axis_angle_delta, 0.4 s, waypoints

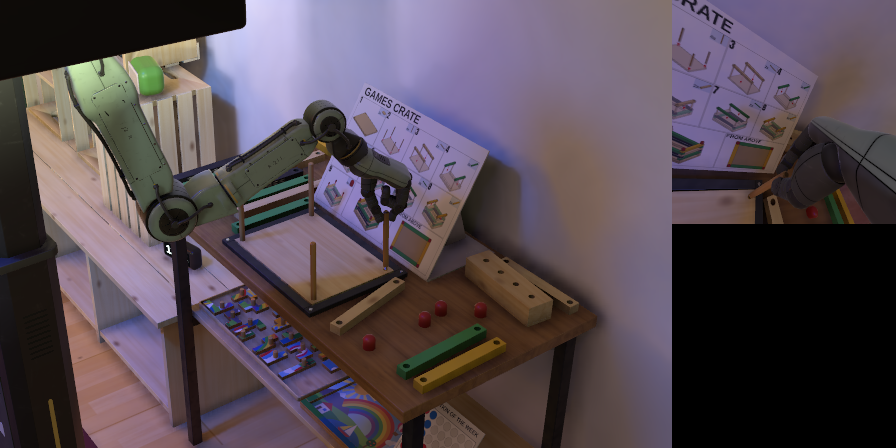R 622 -155 151, 2 -1 -100, 86 -51 2, 0, tips 20 42 149, 22 68 150, 8 54 76, -13 51 68. Base. Camera -605 -1615 1289, 51 68 -52, 80 -60 0

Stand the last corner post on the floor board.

position: 0.0 0.0 -0.5; thumb: 0.2 1.2 -0.3; index: 0.2 -1.2 -0.4; middle: 0.0 0.0 0.0; ring: 0.0 0.0 0.0
base: 0.0 0.0 0.0
